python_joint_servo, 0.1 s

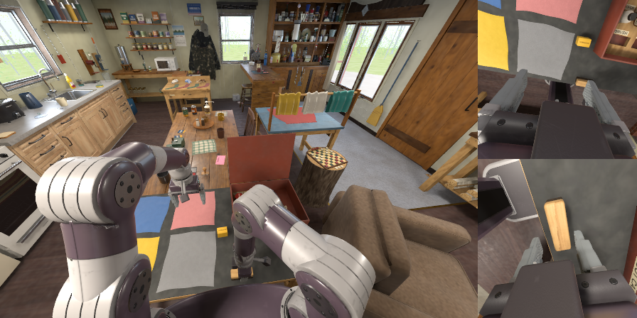R joints -35 11 66 103 10 -1 -62, 248 -58 89, 0 0 -100, 100 -4 0, 54. L joints -9 21 -2 108 0 53 9, 433 132 357, 0 0 -100, 0 -100 0, 94. Torso joints 804. Base. Camera 27 -10 891, 77 -10 -63, -13 -99 0
right.servo_j([-0.612, 0.199, 1.156, 1.790, 0.169, -0.010, -1.089])
right.gripper.move(0.054)
left.servo_j([-0.152, 0.358, -0.033, 1.891, 0.000, 0.926, 0.152])
left.gripper.move(0.094)
torso.move(0.804)
base.move(0.000, 0.000, 0.000)

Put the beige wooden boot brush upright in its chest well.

right.servo_j([-0.610, 0.213, 1.224, 1.712, 0.155, -0.012, -1.077])
